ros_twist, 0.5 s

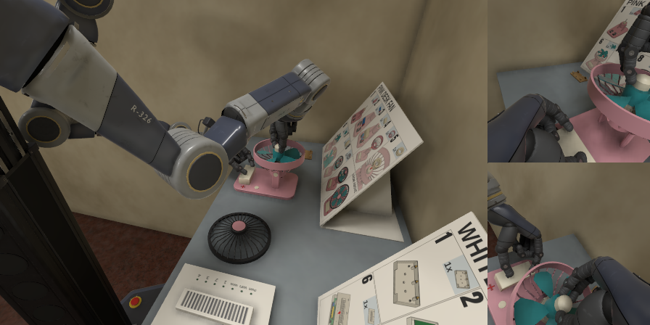R 493 124 143, 0 0 -100, 3 100 0, 17, tips 15 30 124, 24 62 125, 6 62 125, -10 40 63, -21 39 57. L 409 183 46, 52 -49 -70, -70 -71 -2, 20, tips 19 -23 124, 17 -71 125, 6 -44 73, -9 -40 64, -21 -40 58. Base. Camera 263 -472 490, 17 83 -54, 97 -22 -3

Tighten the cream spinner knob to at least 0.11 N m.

right_twist: {linear: {x: 0.000, y: 0.001, z: -0.001}, angular: {x: -0.01, y: 0.00, z: -1.89}}
right_gripper: {position: 0.001}
right_thumb: {thumb_x: 0.000, thumb_y: 0.011, thumb_z: -0.005}
right_index: {index_x: 0.000, index_y: -0.006, index_z: -0.002}
right_middle: {middle_x: 0.000, middle_y: -0.006, middle_z: -0.003}
right_ring: {ring_x: 0.000, ring_y: 0.001, ring_z: -0.009}
right_little: {little_x: 0.001, little_y: 0.002, little_z: -0.005}
left_twist: {linear: {x: -0.001, y: 0.000, z: 0.000}, angular: {x: 0.00, y: 0.00, z: 0.00}}
left_gripper: {position: 0.024}
left_thumb: {thumb_x: 0.000, thumb_y: 0.000, thumb_z: 0.000}
left_index: {index_x: 0.000, index_y: 0.000, index_z: 0.000}
left_middle: {middle_x: 0.000, middle_y: 0.000, middle_z: 0.000}
left_ring: {ring_x: 0.000, ring_y: 0.000, ring_z: 0.000}
left_little: {little_x: 0.000, little_y: 0.000, little_z: 0.000}
cmd_vel: {linear: {x: 0.000, y: 0.000}, angular: {z: 0.000}}
